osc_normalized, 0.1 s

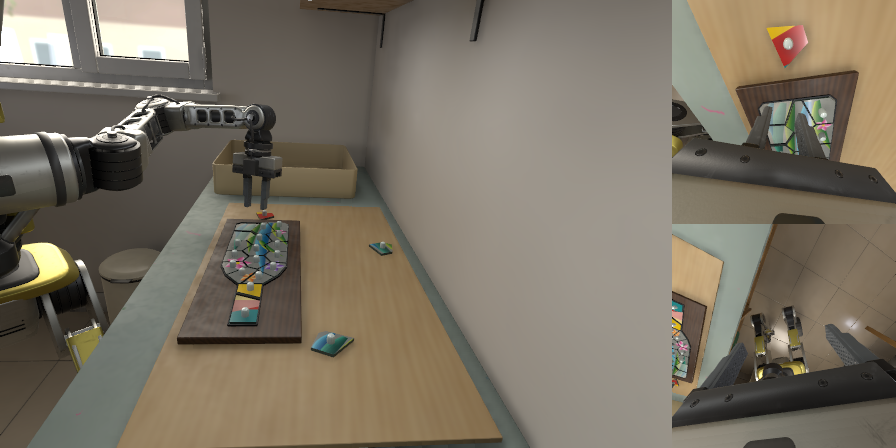R 320 -119 331, 0 0 -100, 0 -100 0, 110. L 78 519 79, 7 -11 -99, 88 48 0, 33. Base. Camera 856 -6 431, -63 67 -39, 70 71 7

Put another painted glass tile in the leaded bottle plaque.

[0.000, 0.000, 0.000, 0.000, 0.000, 0.000, -1.00, -0.081, 0.098, -0.001, 0.000, 0.000, 0.000, 0.39, 0.000, 0.000, 0.000]
